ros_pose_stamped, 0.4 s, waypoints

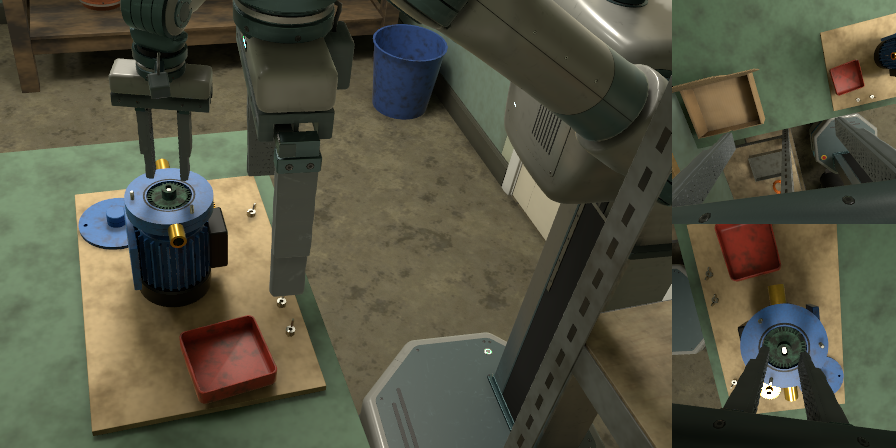R 699 0 1073, 0 -1 -100, 98 -19 0, 38. L 620 453 1373, 0 0 -100, 0 -100 0, 128. Camera 698 886 1761, -21 -72 -66, -97 20 9
right_pose: {position: {x: 0.6992, y: 0.0002, z: 1.0728}, orientation: {x: 0.771, y: 0.637, z: -0.001, w: 0.003}}
right_gripper: {position: 0.0375}
left_pose: {position: {x: 0.6204, y: 0.4532, z: 1.3733}, orientation: {x: 1.000, y: -0.001, z: -0.001, w: 0.000}}
left_gripper: {position: 0.1280}

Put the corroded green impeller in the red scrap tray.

right_pose: {position: {x: 0.6995, y: -0.0001, z: 1.0354}, orientation: {x: 0.771, y: 0.637, z: 0.000, w: 0.000}}
left_pose: {position: {x: 0.6202, y: 0.4527, z: 1.3736}, orientation: {x: 1.000, y: -0.001, z: 0.000, w: 0.000}}
